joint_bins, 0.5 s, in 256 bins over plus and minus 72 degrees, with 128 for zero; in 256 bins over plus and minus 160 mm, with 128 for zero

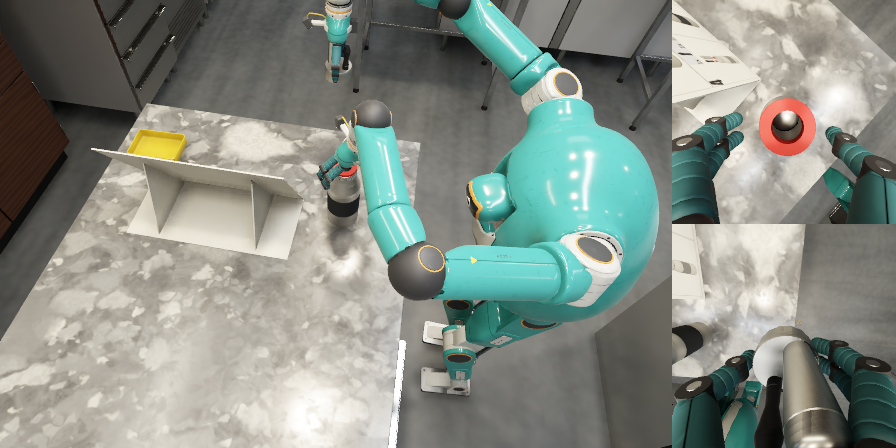R joints 112 61 -80 63 -73 104 -67, 548 -283 1174, 1 1 -100, 10 -99 -1, 59, tips 0 -37 145, 12 37 146, -12 40 146. L joints 107 47 -71 96 -81 79 -68, 478 2 1106, 20 -25 -95, -79 -61 -1, 92, tips 0 55 146, 12 -53 147, -12 -53 147. Torso joints 482. Base. Camera 409 697 1912, 7 -56 -82, -99 -16 2

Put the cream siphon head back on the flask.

128 128 128 128 128 128 128 89 128 128 128 128 128 128 128 128 128 101 151 132 168 84 84 150 189 128 128 128 128 128 128 128 128 128 128 128 128 128
